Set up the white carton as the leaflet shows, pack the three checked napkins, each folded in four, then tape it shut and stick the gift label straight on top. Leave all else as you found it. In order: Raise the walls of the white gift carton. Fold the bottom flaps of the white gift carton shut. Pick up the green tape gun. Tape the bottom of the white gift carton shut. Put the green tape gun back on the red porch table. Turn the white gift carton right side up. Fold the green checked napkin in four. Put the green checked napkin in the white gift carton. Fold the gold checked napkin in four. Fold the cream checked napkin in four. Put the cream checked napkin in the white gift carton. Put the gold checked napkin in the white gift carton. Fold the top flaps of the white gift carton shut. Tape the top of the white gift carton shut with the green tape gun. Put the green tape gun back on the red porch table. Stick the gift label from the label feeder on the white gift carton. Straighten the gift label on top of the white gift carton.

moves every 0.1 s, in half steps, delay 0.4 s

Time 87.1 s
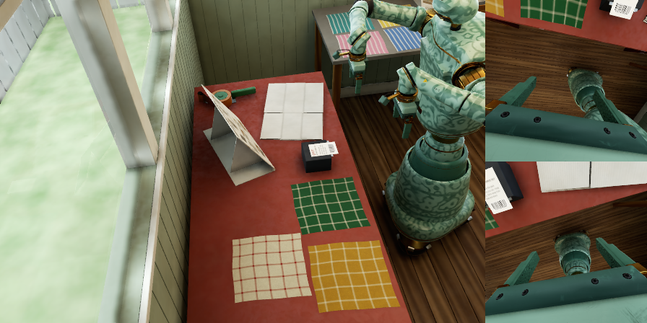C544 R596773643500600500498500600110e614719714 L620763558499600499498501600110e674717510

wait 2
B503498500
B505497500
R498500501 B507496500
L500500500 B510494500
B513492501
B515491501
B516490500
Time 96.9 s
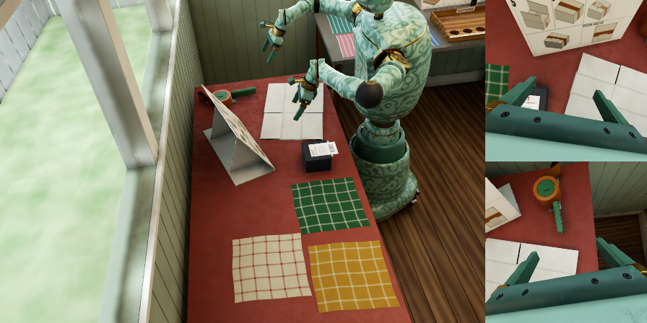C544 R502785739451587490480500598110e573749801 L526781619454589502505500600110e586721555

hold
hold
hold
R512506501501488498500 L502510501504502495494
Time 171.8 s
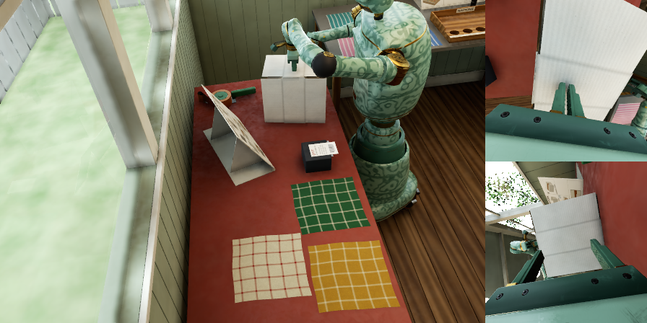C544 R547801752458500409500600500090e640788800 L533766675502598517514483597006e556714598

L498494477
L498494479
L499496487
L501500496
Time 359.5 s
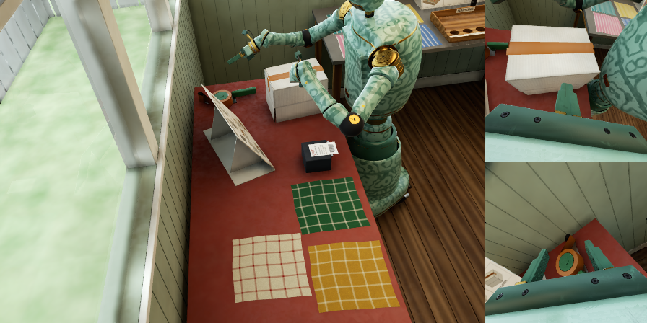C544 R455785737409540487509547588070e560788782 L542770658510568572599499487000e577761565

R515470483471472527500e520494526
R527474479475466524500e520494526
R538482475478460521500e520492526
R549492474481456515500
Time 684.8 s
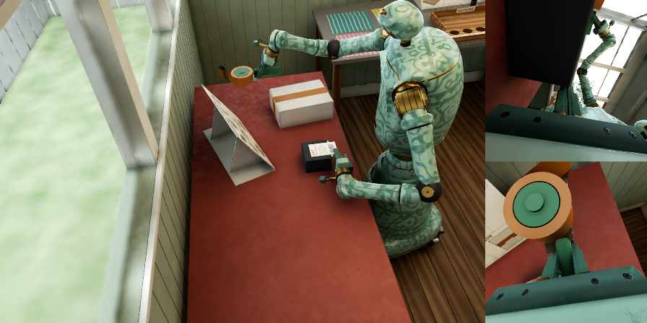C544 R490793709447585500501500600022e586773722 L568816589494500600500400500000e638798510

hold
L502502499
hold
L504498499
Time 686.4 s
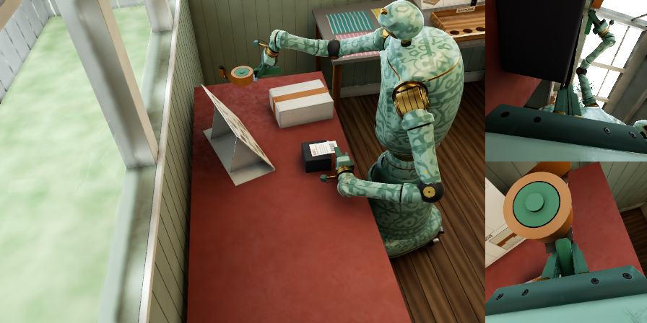C544 R491793709446584500500500600022e586773722 L569814589494500600500400500000e639797509

L502498501
L502494501
L502488501
L502488499
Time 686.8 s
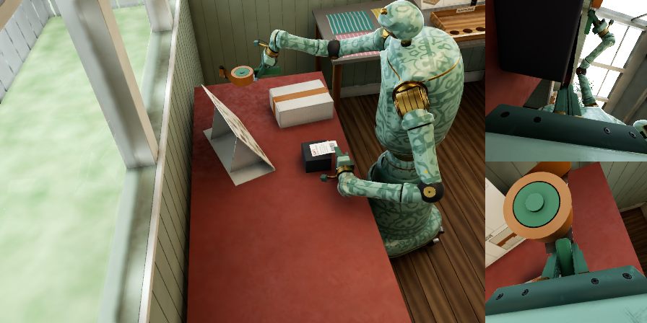C544 R491793709446584500500500600022e586773722 L569813589494500600500400500000e639797509

L502488499
L502488501
L504488501
L504486499
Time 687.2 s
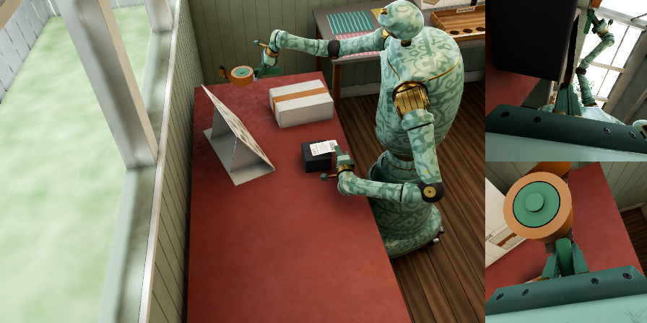C544 R491793709446584500500500600022e586773722 L569812589494500600500400500000e639797509

L502486499
L502488501
L502488501
L504488499
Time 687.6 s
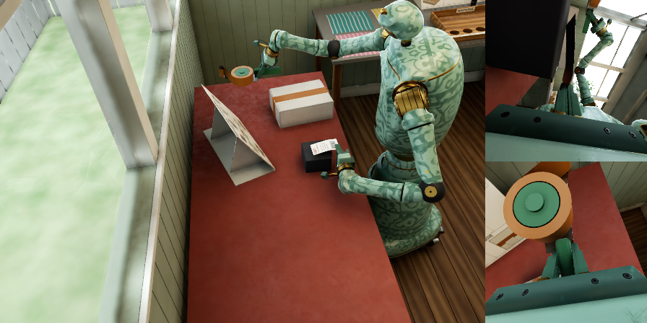C544 R491793709446584500500500600022e586773722 L570809589493500600500400500000e639796508

L504488499
L502488501
L502492501
hold
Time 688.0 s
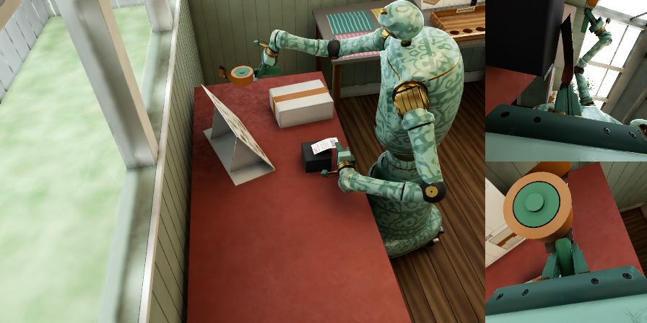C544 R491793709446584500500500600022e586773722 L570807589494500600500400500000e639795507

hold
L503482503
L502464507
L502460509
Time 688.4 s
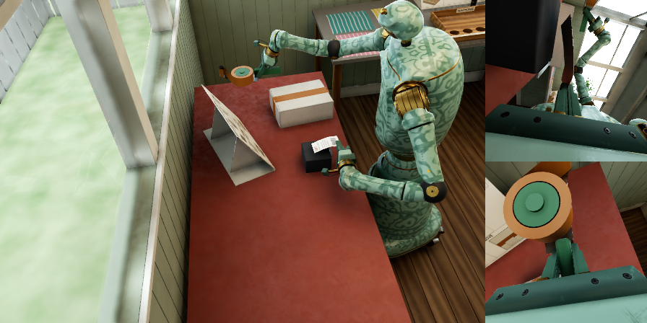C544 R491793709446584500500500600022e586773722 L570805589493500600500400500000e640794506

L504462509
L503468518500502500500
L501474527
L500476531500502500500
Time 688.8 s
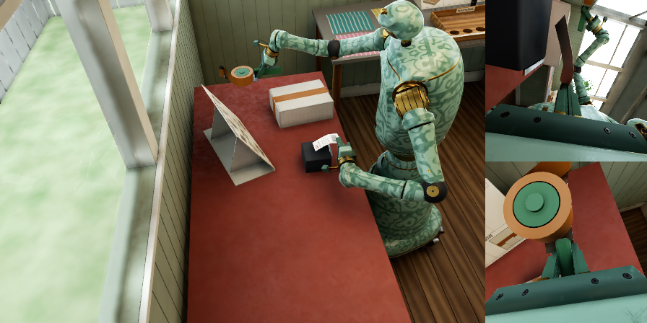C544 R491793709446584500500500600022e586773722 L570800590493500600500400500000e639793505

L500476529500502500500
L502478530502502501500
L501480532502502501500
L499484539500504500500
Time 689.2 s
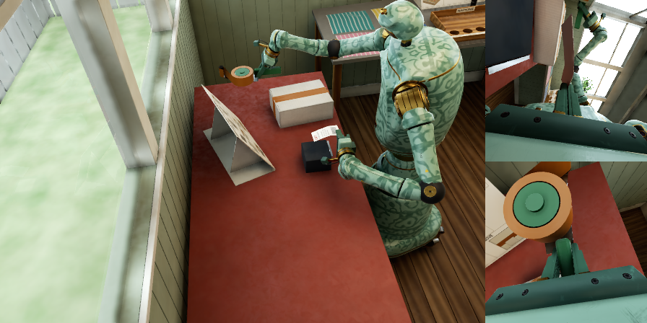C544 R491793709446584500500500600022e586773722 L570793595495500600500400500000e637792504

L500492546
L499498548500502500500
L501498548500502500500
L501496548500502500500
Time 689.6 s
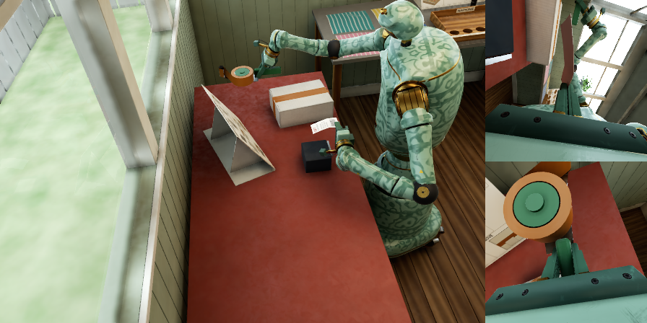C544 R491793709446584500500500600022e586773722 L570789603497500600500400500000e631793505

L499496548500502500500
L498498549500502500500
L500498550500502500500
L501498548500504500500
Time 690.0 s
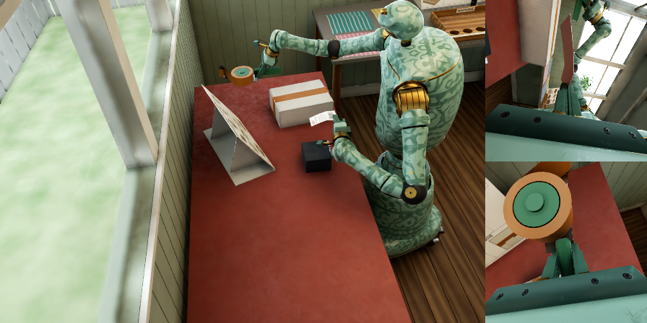C544 R491793709446584500500500600022e586773722 L570788614499500600500400500000e624797509

L499498548
L499498548500502500500e472520540
L500498546e476518539
L501498527498502499500e485510523
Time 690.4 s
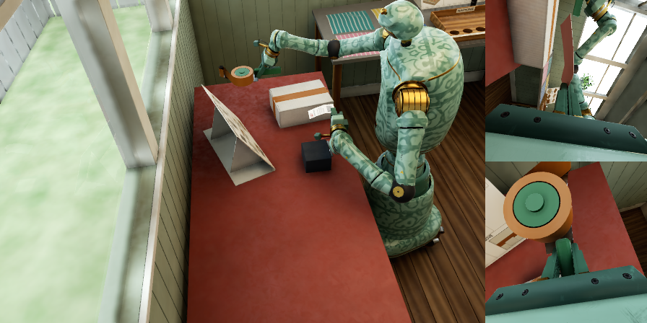C544 R491793709446584500500500600022e586773722 L569788625501500600500400500000e616802515

L502498509e494502507
hold
hold
B500499500
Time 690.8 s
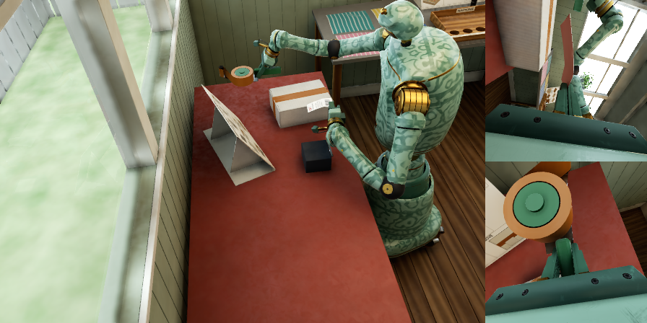C544 R491793709446584500500500600022e586773722 L569787635503499600500400499000e610806523

B502493504
B506481511
B510469518
L500500506 B513459525
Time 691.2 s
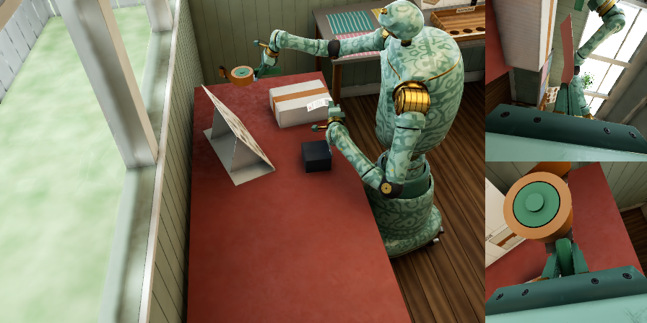C544 R491793709446584500500500600022e586773722 L569787636503500600500400500000e609806524

B516450530
B517445532
B518444533
B517447532
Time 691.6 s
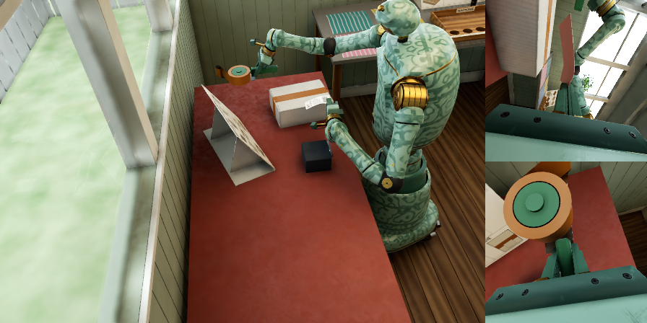C544 R485793713446584498496500600022e582773728 L567787642499500600500400500000e611806531

B515451529
B513459523
B509471516
B505484509
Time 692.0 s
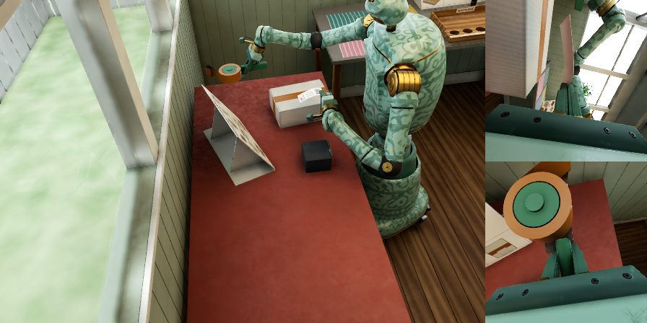C544 R473793721447584493486500599022e567773744 L560787658489500599500400500000e615806551

hold
hold
hold
hold
